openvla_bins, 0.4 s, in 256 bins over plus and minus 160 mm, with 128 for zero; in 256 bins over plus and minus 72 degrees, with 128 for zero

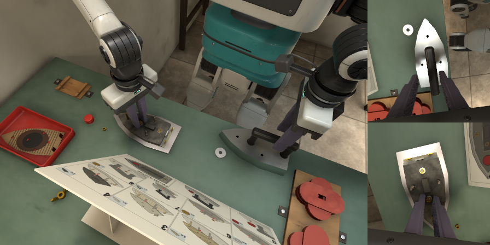R -128 -7 631, -4 52 86, -70 60 -39, 16. L 238 35 528, -4 51 86, 40 -78 49, 46. Base. Camera 580, 4 -52 -86

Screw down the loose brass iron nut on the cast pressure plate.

128 129 128 131 90 65 15 128 128 128 128 128 128 91 128 128 128
